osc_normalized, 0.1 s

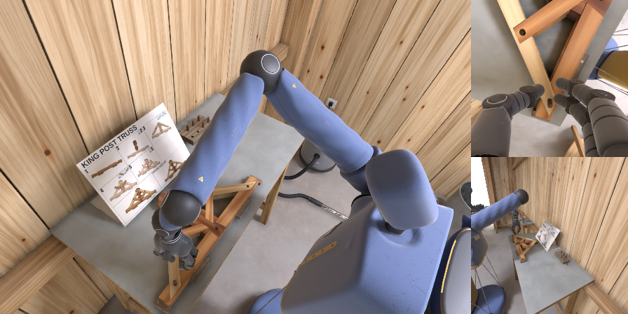R 493 303 105, -2 -4 -100, -89 -46 4, 16, tips 0 -20 177, 15 19 178, -15 18 178. Base. Camera 191 523 1024, 36 -56 -74, -78 -62 10

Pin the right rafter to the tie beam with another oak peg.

[0.092, -0.150, -0.002, 0.000, 0.000, 0.000, 0.79, 0.000, 0.000, 0.000, 0.000, 0.000, 0.000, 0.000, 0.000, 0.000, 0.000, 0.000, 0.000]
